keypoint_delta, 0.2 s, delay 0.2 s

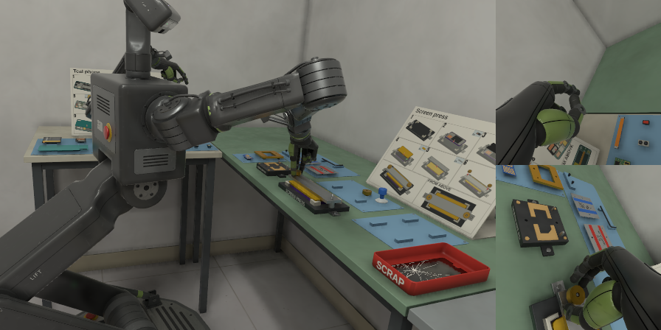R 180 352 1177, 1 100 -1, 41 0 91, 30, tips 15 24 124, 24 69 125, 6 69 125, -10 40 66, -21 39 59. L -281 173 1602, 17 94 30, -49 34 -80, 0, tips 33 -78 94, 29 -110 121, 5 -40 64, -10 -37 59, -22 -38 55. Base. Camera 403, 2 28 96, 100 -8 0

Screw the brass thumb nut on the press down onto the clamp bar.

R500501500504499507497499492t500504500i500495500m500495500r500500499l500500500 L500500500500500500500500500t500500501i500500500m500500500r500500500l500500500 B500500500
